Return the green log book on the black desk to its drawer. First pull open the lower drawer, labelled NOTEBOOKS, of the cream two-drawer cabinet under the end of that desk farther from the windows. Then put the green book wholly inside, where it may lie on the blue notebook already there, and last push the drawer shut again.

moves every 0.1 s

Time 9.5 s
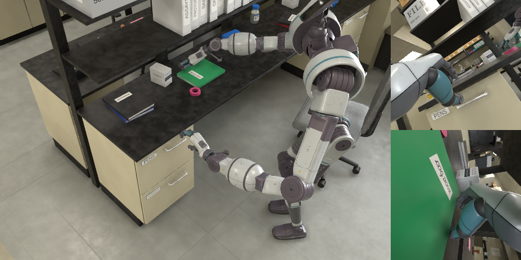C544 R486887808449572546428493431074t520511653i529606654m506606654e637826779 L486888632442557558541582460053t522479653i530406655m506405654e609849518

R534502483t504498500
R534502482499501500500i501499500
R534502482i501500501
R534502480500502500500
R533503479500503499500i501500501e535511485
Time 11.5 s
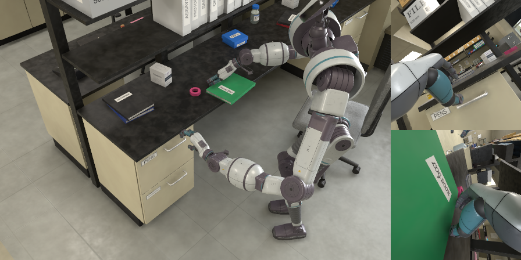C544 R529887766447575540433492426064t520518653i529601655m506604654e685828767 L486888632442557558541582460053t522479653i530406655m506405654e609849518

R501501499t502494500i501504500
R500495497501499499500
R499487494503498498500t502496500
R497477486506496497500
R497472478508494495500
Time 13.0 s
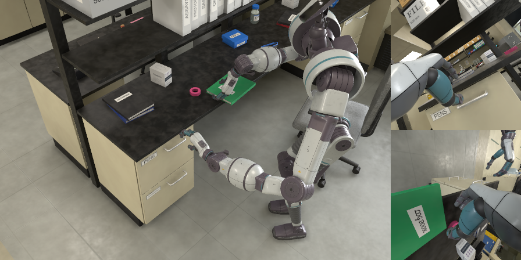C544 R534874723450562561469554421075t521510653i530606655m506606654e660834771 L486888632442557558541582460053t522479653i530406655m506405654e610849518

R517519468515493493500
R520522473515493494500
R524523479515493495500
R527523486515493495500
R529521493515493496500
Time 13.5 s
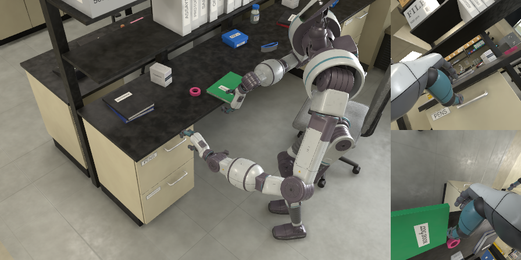C544 R546885712447547570485577438075t521510653i530606655m506606654e656841764 L486888632442557558541582460053t522479653i530406655m506405654e610849518

R529517500515492496500
R530512507514491495500
R530508513514490495500e514483514
R530504517514490496500e514479518
R530502520514490496500e511474522
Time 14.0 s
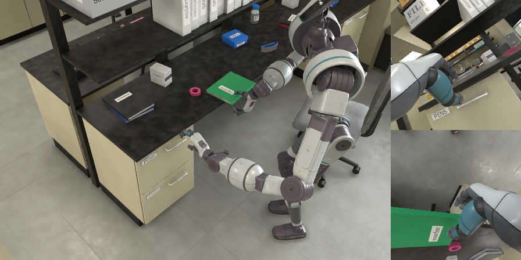C544 R562889718437532571500591460075t521510653i530606655m506606654e663834770 L486888632442557558541582460053t522479653i530406655m506405654e609849518

R529500524514490495500
R527498526514490496500
R526500527513491496500
R524502526512492496500
R517505522510494497500
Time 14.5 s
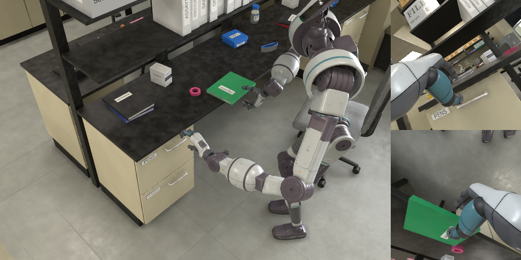C544 R575889731426520564512598484075t521510653i530606655m506606654e666816784 L486888632442557558541582460053t522479653i530406655m506405654e609849518

R510508516507496498500
R505506509
hold
R500500500500500500500
hold
R499500501t500503500i500498500m500498500
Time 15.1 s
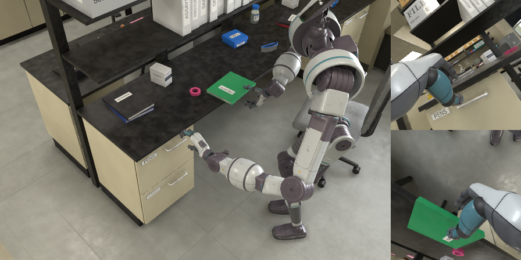C544 R577890734425518563514598488075t521511653i530606655m506606654e666812786 L486888632442557558541582460053t522479653i530406655m506405654e610849518

R497500503t500506500i500495500m500495500
R494500505m500495500
R492500505t500505500i500495500m500495500
R491500505t500504500i500495500m500495500
R492500506t500504500i500495500m500495500
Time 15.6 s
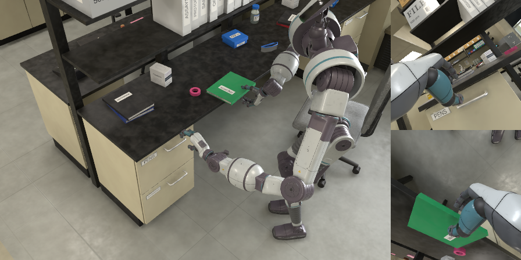C544 R573890737425518563514598488059t522518653i530598655m506598655e664811787 L486888632442557558541582460053t522479653i530406655m506405654e610849518

R492499506t500503500i500495500m500495500
R493499505t500504500i500495500m500495500
R494500504i500495500m500495500
R496500502t500504500i500495500m500495500
Rt500504500i500495500m500495500
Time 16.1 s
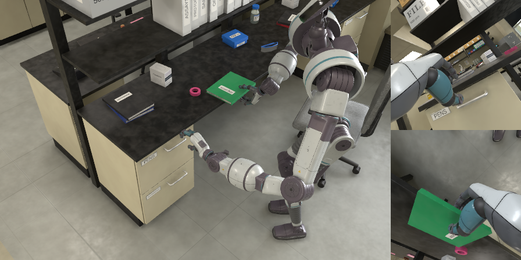C544 R570890739425518563514598488046t522523653i530590655m506590654e663810788 L486888632442557558541582460053t522479653i530406655m506405654e610849518

R500500500t500504500i500495500m500495500
Rt500504500i500495500m500495500
Rt500504500i500495500m500495500
Rt499504500i500495500m500495500
Rt499504500i500494500m500495500
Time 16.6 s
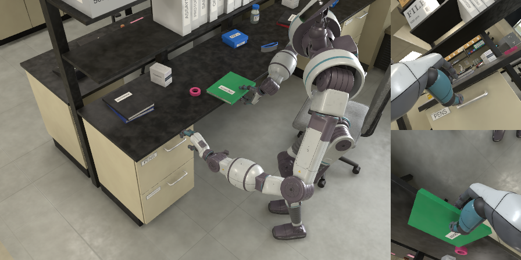C544 R570890739425518563514598488032t521529653i530582655m506582655e663810788 L486888632442557558541582460053t522479653i530406655m506405654e610849518

Rt500504500i500494500m500495500
Rt500505500i500494500m500495500
Rt500505500i500494500m500495500
Rt500505500i500499500m500500499
Rt500505500m500501499
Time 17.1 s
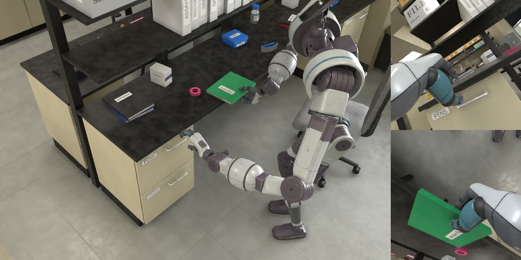C544 R570890739425518563514598488021t522536653i530577655m506578655e663810788 L486888632442557558541582460053t522479653i530406655m506405654e610849518

Rt500505500
Rt500505500
Rt500505500
Rt500505498i500494498m500498499
Rt501517494i500485495m500494498
Rt503528489i499478492m500490496
R501499499501500501500t504531487i499477491m500490496
R500493497502500502500i499477491
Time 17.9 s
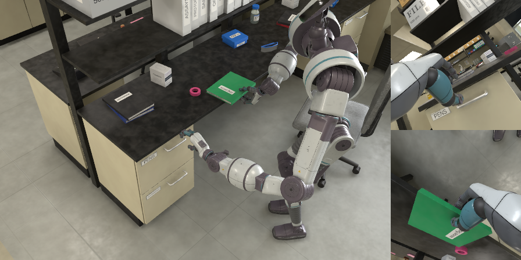C544 R570890739425517563513598489014t521542652i529576655m506577654e663810788 L486888632442557558541582460053t522479653i530406655m506405654e610849518

R499487494504500504500m501490496
R498481490505499506500t504530488
R497479486506499507500
R495475480506498508500
R492473474507497509500
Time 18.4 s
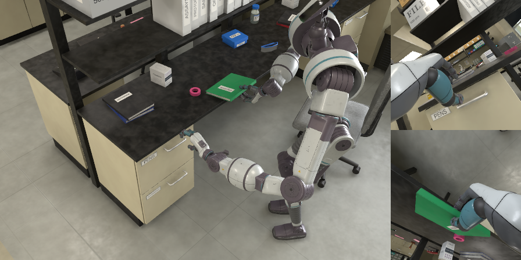C544 R568880733422505563504600496014t522541653i529575654m506576653e664816784 L486888632442557558541582460053t522479653i530406655m506405654e609849518

R488471467508496510500
R485471461508496510500t503534486i500479493m500493498
R483472457507495510500
R482474456507494509500
R481475456506493509500
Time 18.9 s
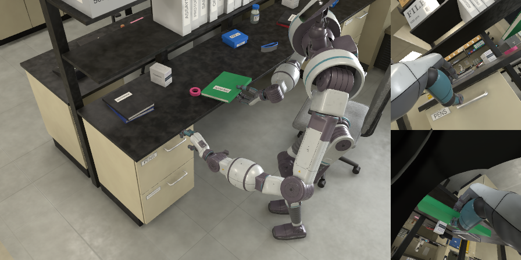C544 R560865712418487556490599507015t522540653i529575654m506576653e662835770 L486888632442557558541582460053t522479653i530406655m506405654e610849518

R480477456505492508500
R479479457504492507500
R477480457504491506500
R475482456503490505500e476520476
R475483456502489504500e473517479
